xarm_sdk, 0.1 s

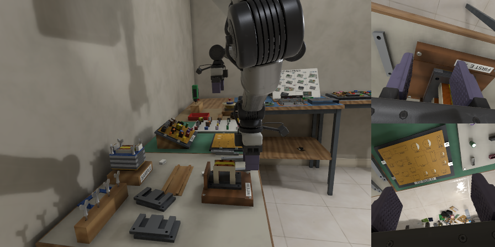R 143 -259 253, 0 0 -100, 1 -100 0, 94. L -31 178 72, 0 0 -100, -18 98 0, 51. Base. Camera -59 857 379, 32 -92 -25, -95 -31 -7
right.set_servo_cartesian([142.8, -259.3, 252.9, -179.9, -0.2, 0.3])
right.set_gripper_position(850)
left.set_servo_cartesian([-30.9, 178.1, 72.4, 179.8, -0.1, -169.9])
left.set_gripper_position(466)
base.move(0.0, 0.0, 0.0)

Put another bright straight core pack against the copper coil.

right.set_servo_cartesian([143.0, -259.7, 253.5, -179.9, -0.2, 0.3])
left.set_servo_cartesian([-30.8, 124.6, 72.3, 179.8, -0.1, -164.9])
left.set_gripper_position(456)
base.move(0.0, -0.1, 0.0)
